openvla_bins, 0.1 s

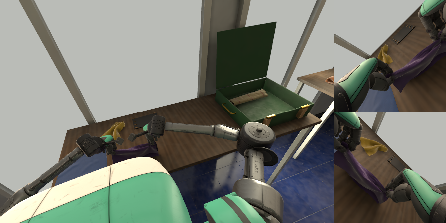R -80 150 779, 7 76 64, -44 -55 71, 0, tips 13 38 125, 23 49 125, 3 52 126, -13 47 122, -28 49 109. L -257 197 747, 8 76 64, 14 63 -77, 0, tips 18 -47 121, 22 -60 126, 4 -54 124, -12 -52 122, -27 -54 109. Base. Camera 700, -8 -77 -63

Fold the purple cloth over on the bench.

127 129 134 128 128 128 0 128 128 128 128 128 128 128 128 128 128 128 128 128 128 128 127 129 134 128 128 128 0 128 128 128 128 128 128 128 128 128 128 128 128 128 128 128 128 128 128
